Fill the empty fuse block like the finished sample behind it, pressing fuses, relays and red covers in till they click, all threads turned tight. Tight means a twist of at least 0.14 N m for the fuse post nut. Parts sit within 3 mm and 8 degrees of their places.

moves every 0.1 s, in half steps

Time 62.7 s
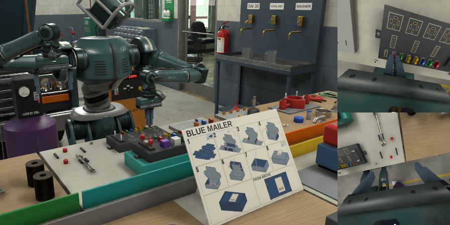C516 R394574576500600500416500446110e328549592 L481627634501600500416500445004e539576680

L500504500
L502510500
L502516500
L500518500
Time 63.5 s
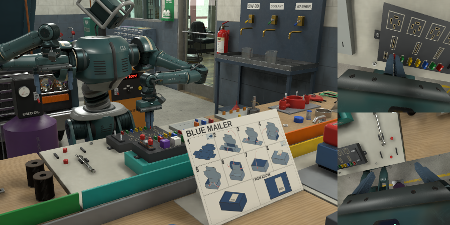C516 R394574577500600500416500446110e328549592 L481631634501600500416500445004e539577681

L500510500
L500500500
L500498500
hold
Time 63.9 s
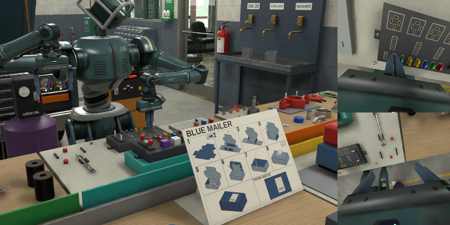C516 R394574576500600500416500446110e328549592 L481631634501600500416501445004e539577680

hold
hold
L500496500500500500510
hold
hold
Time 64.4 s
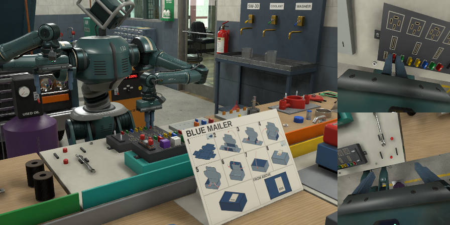C516 R394574576500600500416500446110e328549592 L481630634501600500416500445014e539577680

hold
hold
hold
L500488500
L505476503
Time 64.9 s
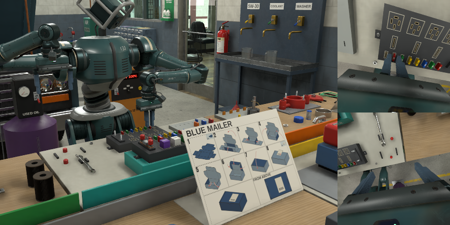C516 R394574576500600500416500446110e328549592 L481628634501600500416500445014e539577680

L526472517
L551478534
L572486547
L582492553
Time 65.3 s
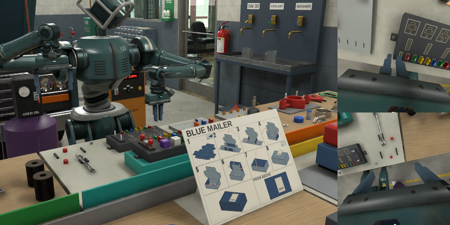C516 R394574576500600500416500446110e328549592 L493624641500600500416500445014e545573691

L587498558
L587502558e521474612
L586504557
L584504555
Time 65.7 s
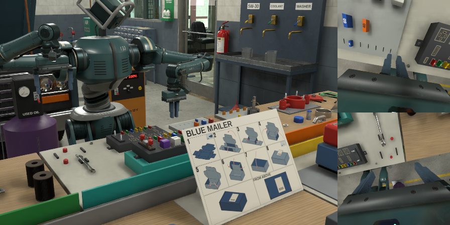C516 R394574576500600500416500446110e328549592 L511624654500600500416500445014e549568716

L584506557
L586510557
L586514555
L582518553
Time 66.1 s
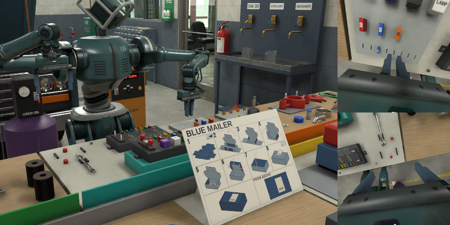C516 R394574576500600500416500446110e328549592 L529627666500600500416500445014e547564737

L565522543
L543522529
L521514514
L507506505
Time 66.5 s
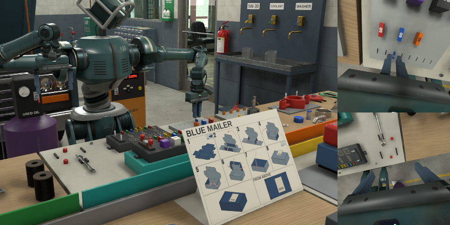C516 R394574576500600500416500446110e328549592 L537630672500600500416500445014e544562745

hold
hold
L500512498
L500524498
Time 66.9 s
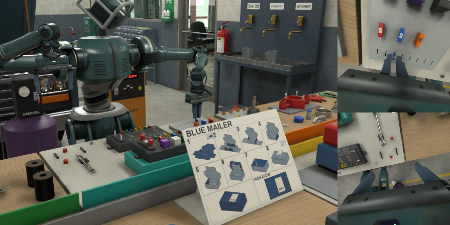C516 R394574576500600500416500446110e328549592 L537632671500600500416500445014e544563745

L500524498
L500514500
hold
L500502500
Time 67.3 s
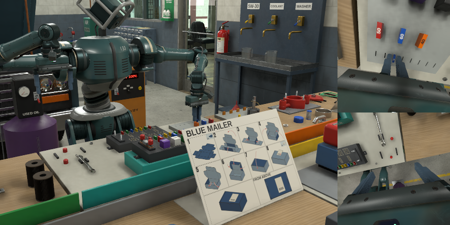C516 R394574576500600500416500446110e328549592 L537635671500600500416500445014e544563744

L500500500500500500486
hold
hold
hold
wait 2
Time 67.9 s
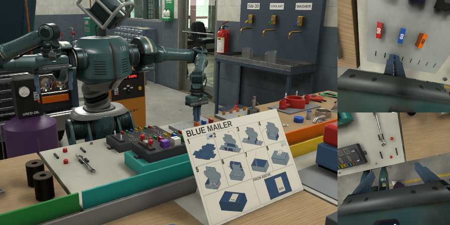C516 R394574576500600500416500446110e328549592 L537635671500600500416500445004e544563744

L500484500
L495468497
L474460483
L449460466
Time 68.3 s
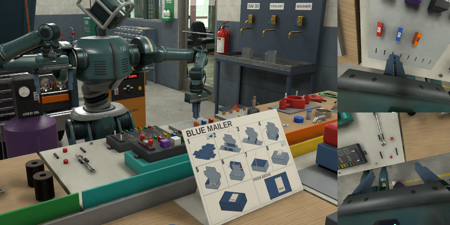C516 R394574577500600500416500446110e328549592 L535629670500600500416500445004e545563744

L426470451e521512436
L413480442e521516411
L408488439e518520396
L406494439e510522387
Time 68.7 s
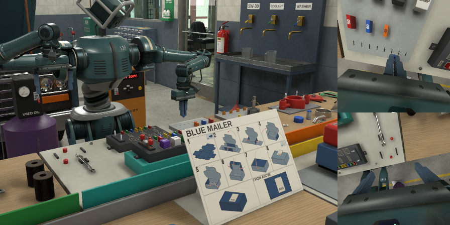C516 R394574576500600500416500446110e328549592 L520625660501600500416501445004e549566726

L404498439e503524387
L406500437e492522381
L406504439
L411508440
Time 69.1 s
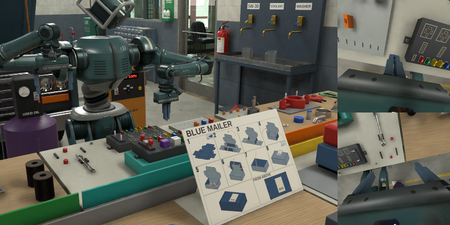C516 R394574576500600500416500446110e328549592 L497624645501600500416501445004e547571700

L426514451
L447518465
L471512482
hold
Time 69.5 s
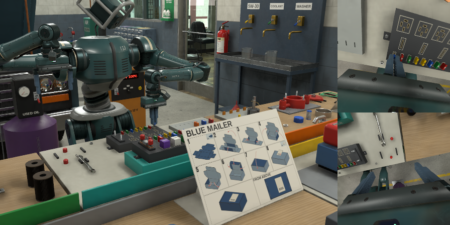C516 R394574576500600500416500446110e328549592 L485627637501600500416501445004e542575685

hold
hold
L502506502
L502512502
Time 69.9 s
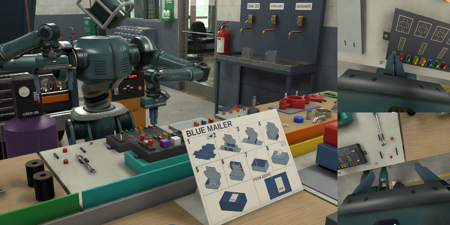C516 R394574576500600500416500446110e328549592 L486628637501600500416500445004e542576686

L502514500
L500516500
L500524500
L500530502
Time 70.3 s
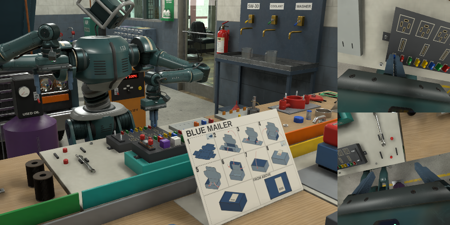C516 R394574577500600500416500446110e328549592 L486630637501600500416500445004e542577686

L500528502
L500520502
L500510502
L500498502
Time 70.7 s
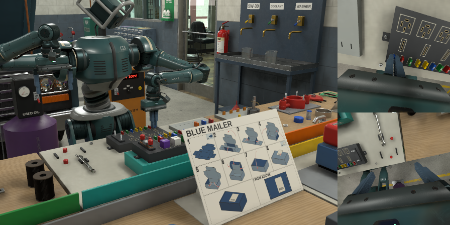C516 R394574577500600500416500446110e328549592 L486631637501600500416500445004e542577686

L500496502
hold
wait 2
L500500500500500500500
hold
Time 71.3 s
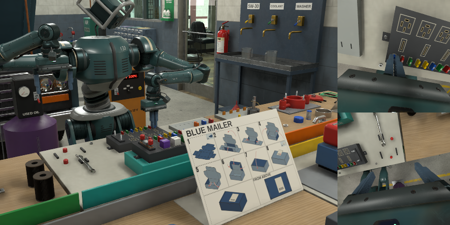C516 R394574576500600500416500446110e328549592 L486631637500600500416500445004e542577686

hold
hold
L500500500500500500510
hold
hold
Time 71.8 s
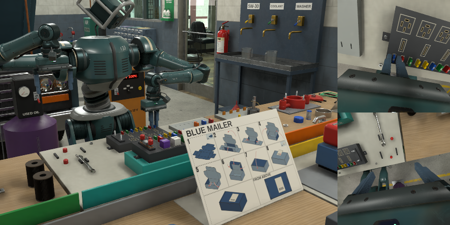C516 R394574576500600500416500446110e328549592 L486631637500600500416500445014e542577687

hold
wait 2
L500484500
L507470503500500500505
L532470513
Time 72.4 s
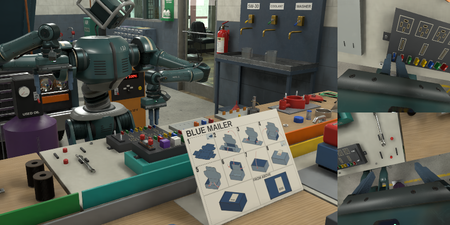C516 R394574576500600500416500446110e328549592 L486628637500600500416500445018e542576687

L563478527
L586484536
L597490540
L603496540
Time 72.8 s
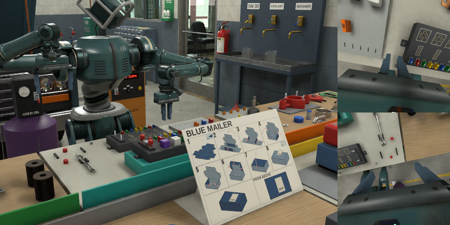C516 R394574576500600500416500446110e328549592 L503624644500600499416500445019e548571704

L603498540
L601500541
L601502541
L601504541
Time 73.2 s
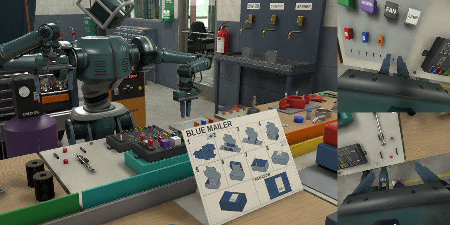C516 R394574576500600500416500446110e328549592 L525624653500600499416500445019e549567724

L603506540
L603510540
L599514539
L579518532
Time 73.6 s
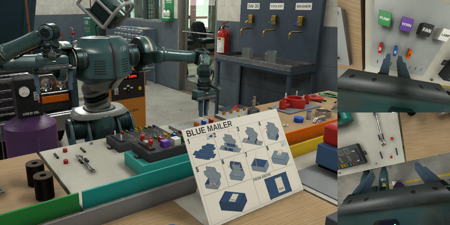C516 R394574576500600500416500446110e328549592 L547626662500600500416500445019e547564737

L556518522
L529512510
L511506504
hold
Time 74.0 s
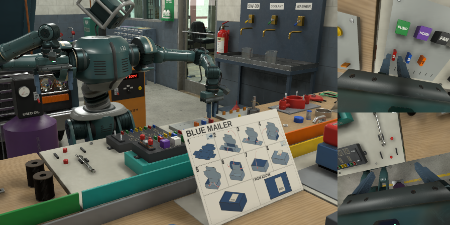C516 R394574576500600500416500446110e328549592 L555629665500600500416500445019e546564739

hold
hold
hold
L498516498e502496498
L498532498
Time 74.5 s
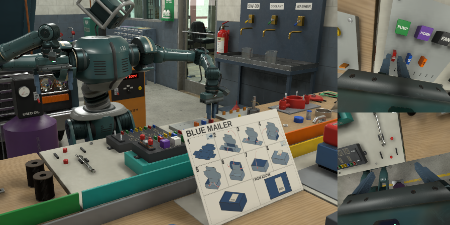C516 R394574576500600500416500446110e328549592 L555631665500600500416500445019e546564739

L500532498
L500520500
L500508500
hold
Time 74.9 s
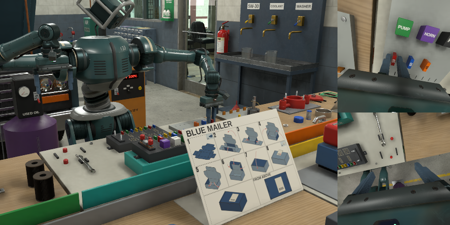C516 R394574576500600500416500446110e328549592 L555635665500600500416500445019e546565738

hold
L500500500500500500481
hold
hold
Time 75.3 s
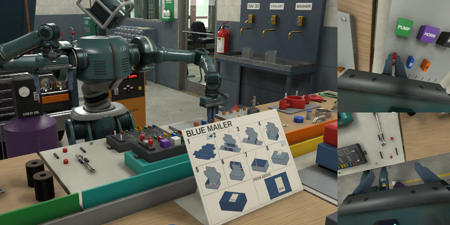C516 R394574576500600500416500446110e328549592 L555635665500600500416500445008e546565738

hold
hold
hold
L500472500
L496444499
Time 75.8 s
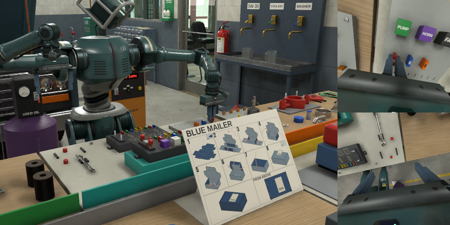C516 R394574576500600500416500446110e328549592 L555631665500600500416500445008e546564738

L475438487
L451450472
L427464457
L413474448
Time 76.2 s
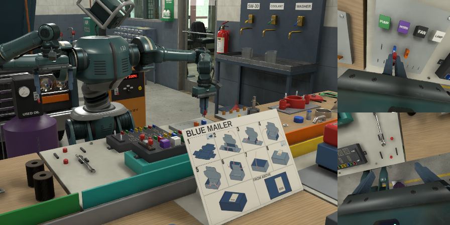C516 R394574576500600500416500446110e328549592 L542621658501600500416500445008e548564734

L406482445
L406488445e509508420
L403492444e507504414
L403494444e499508404
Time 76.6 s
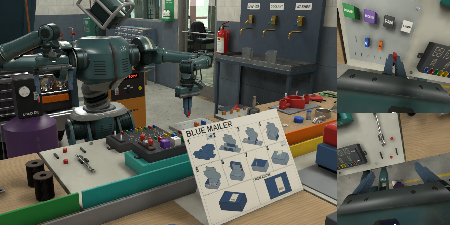C516 R394575576500600500416500446110e328549592 L522618646501600500416501445008e550565717

L406494445
L405496443
L403502444
L403502444
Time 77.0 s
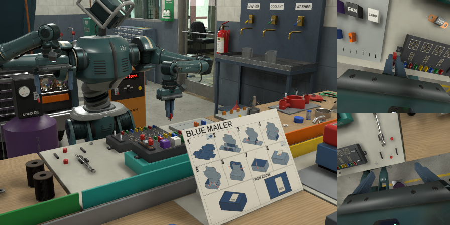C516 R394574576500600500416500446110e328548592 L501618633501600500416501445008e547569696

L406502445
L405504443e455506401
L403506444e448502403
L406510445
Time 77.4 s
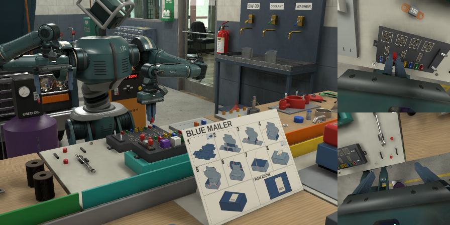C516 R394574576500600500416500446110e328549592 L481619621501600500416501445008e537570674

L406514445
L410520446
L429526458
L451528472
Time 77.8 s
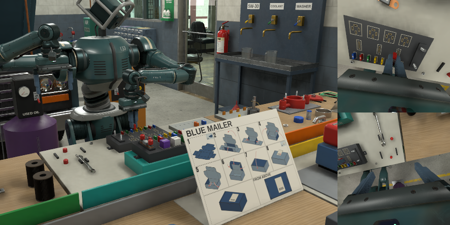C516 R394574576500600500416500446110e328549592 L464624611501600500416501445008e523573658

L477520487
hold
L500500500
hold
hold
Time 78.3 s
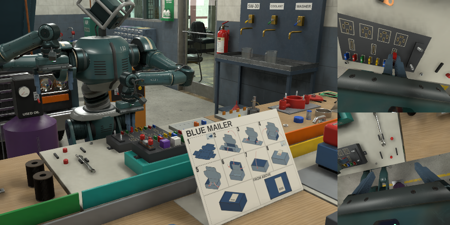C516 R394574576500600500416500446110e328549592 L462625610501600500416500445008e520575657

L502506500
L504512499
L502522500
L500528500
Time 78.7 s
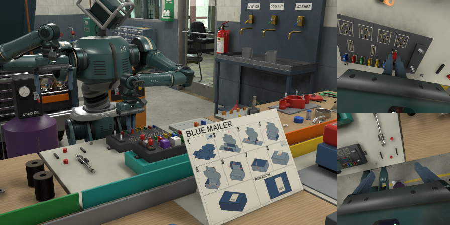C516 R394574576500600500416500446110e328549592 L462627610501600500416500445008e520576657

L500530500
L500532500
L500530500
L500522500
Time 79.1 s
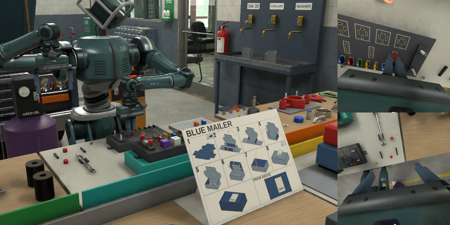C516 R394574577500600500416500446110e328549592 L462630610501600499416500445008e520577657

L500508500
L500498502
L500494500
hold
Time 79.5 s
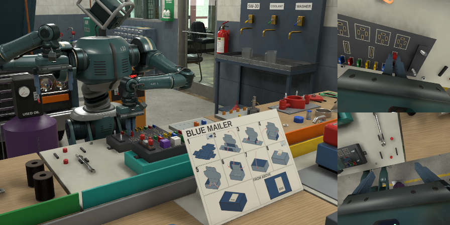C516 R394574576500600500416500446110e328549592 L462630610501600499416500445008e520577657

hold
hold
L500500500
hold
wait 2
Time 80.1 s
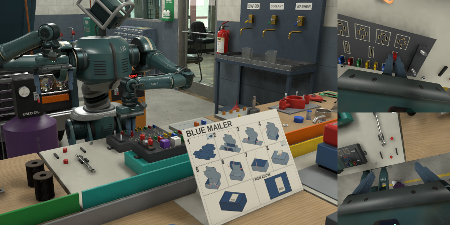C516 R394574576500600500416500446110e328549592 L462630610501600499416500445008e520577657

L500500500500500500511
hold
hold
hold
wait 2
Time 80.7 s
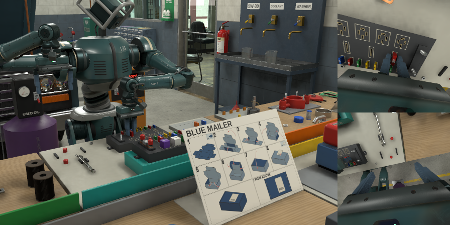C516 R394574576500600500416500446110e328549592 L462630610501600499416500445019e520577657

L500478502
L505458505
L530460516
L558476532502500500500
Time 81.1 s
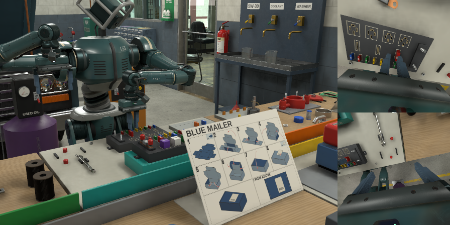C516 R394574576500600500416500446110e328549592 L465624611501600499416500445019e523575658

L580486546
L589492552
L594498555
L594500555e561486591
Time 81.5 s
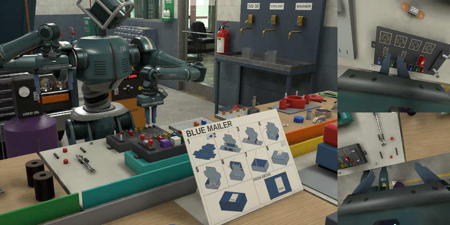C516 R394574576500600500416500446110e328549592 L483622622501600500416500445019e536574674

L594500555
L594500555
L594502555
L594504555
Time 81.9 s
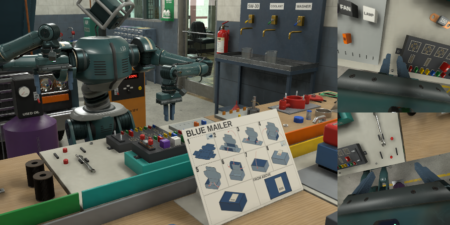C516 R394574576500600500416500446110e328549592 L506622636500600500416500445019e546571695

L594506555
L594506553
L594508553
L594510553
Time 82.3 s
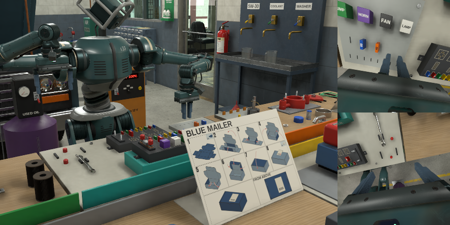C516 R394574576500600500416500446110e328549592 L526624647500600500416500445019e549569716

L592512553
L589514552
L573520543
L549522528
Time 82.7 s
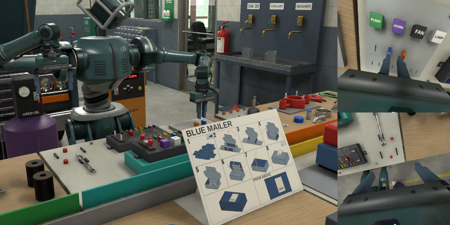C516 R394574577500600500416500446110e328549592 L543627657500600500416500445019e548566731

L526514515
L509504504
hold
hold
hold
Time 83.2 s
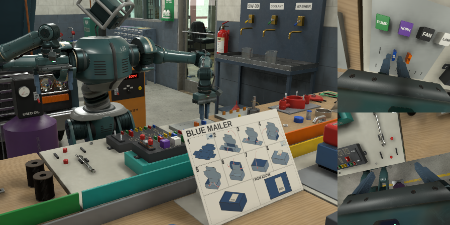C516 R394574576500600500416500446110e328549592 L545628659501600500416501445019e548566733

L498518498e502496498
L498532498
L500530500
L500520500
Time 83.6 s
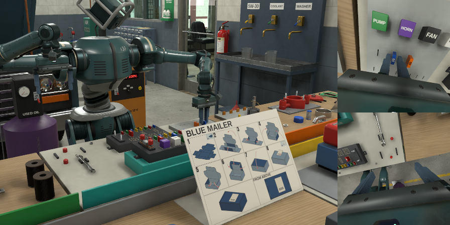C516 R394574576500600500416500446110e328549592 L545633658501600500416501445019e548567732

hold
L500502500
L500500500500500500481
hold
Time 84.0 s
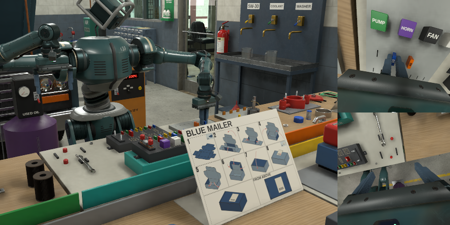C516 R394574576500600500416500446110e328549592 L545635658501600500416501445012e548567732

hold
hold
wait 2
L500470500
L496444499
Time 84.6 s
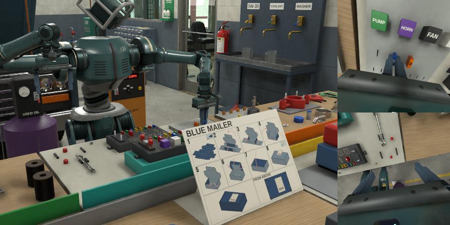C516 R394574576500600500416500446110e328549592 L545632658501600500416501445008e548566732

L475442487
L451458472
L429472458
L413480452
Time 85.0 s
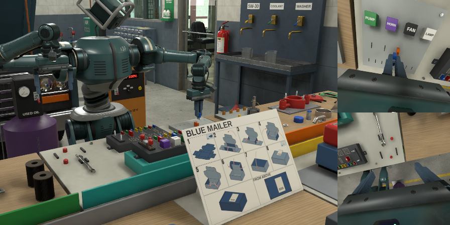C516 R394574576500600500416500446110e328549592 L536623653501600500416501445008e549566727

L407486449
L408492447
L408496447e496508411
L408496447
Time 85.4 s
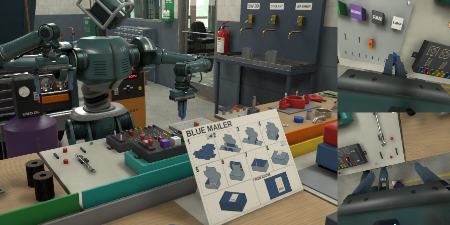C516 R394574576500600500416500446110e328549592 L516620642501600501416501445008e549569708

L409498449
L409502449
L406504447
L406506447
